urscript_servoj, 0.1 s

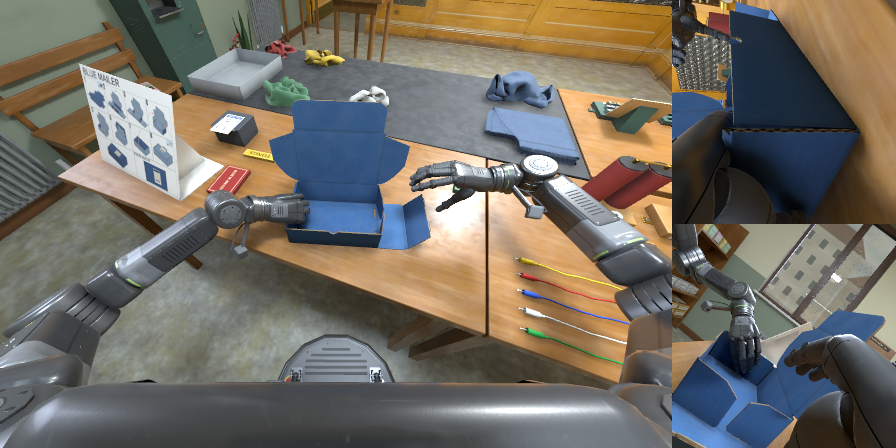R joints 47 57 -47 78 147 -73 -91, 463 -235 121, 6 67 -74, 4 74 67, 96, tips 15 -13 123, 21 105 124, 4 106 125, -13 107 121, -28 105 102. L joints 35 45 -48 107 71 -40 -72, 488 104 24, 64 -16 -75, 13 99 -10, 9, tips 13 -20 124, 20 -44 123, 5 -45 124, -12 -47 121, -28 -49 110. Torso joints 289. Base. Head 0 53. Camera 84 -2 548, 57 0 -82, 0 -100 0
servoj([0.8141, 0.9917, -0.8271, 1.3575, 2.5592, -1.2760, -1.5808]) # right
rq_move(0) # right
set_thumb([0.015, -0.013, 0.123]) # right
set_index([0.021, 0.105, 0.124]) # right
set_middle([0.004, 0.106, 0.125]) # right
set_ring([-0.013, 0.107, 0.121]) # right
set_little([-0.028, 0.105, 0.102]) # right
servoj([0.6191, 0.7838, -0.8406, 1.8643, 1.2473, -0.7032, -1.2608]) # left
rq_move(231) # left
set_thumb([0.013, -0.020, 0.124]) # left
set_index([0.020, -0.044, 0.123]) # left
set_middle([0.005, -0.045, 0.124]) # left
set_ring([-0.012, -0.047, 0.121]) # left
set_little([-0.028, -0.049, 0.110]) # left
set_torso([0.289])
set_base([0.000, 0.000, 0.0000])
set_head([0.0017, 0.9190])

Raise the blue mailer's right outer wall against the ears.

servoj([0.7652, 0.9294, -0.8286, 1.2894, 2.5253, -1.2836, -1.6407]) # right
set_thumb([0.015, -0.012, 0.123]) # right
set_index([0.021, 0.106, 0.124]) # right
set_little([-0.028, 0.104, 0.102]) # right
servoj([0.5940, 0.7834, -0.8459, 1.8417, 1.2785, -0.6586, -1.3341]) # left
rq_move(255) # left
set_thumb([0.015, -0.033, 0.122]) # left
set_index([0.020, -0.039, 0.121]) # left
set_middle([0.005, -0.043, 0.123]) # left
set_ring([-0.012, -0.046, 0.120]) # left
set_base([0.000, 0.000, -0.0001])
set_head([0.0043, 0.9167])
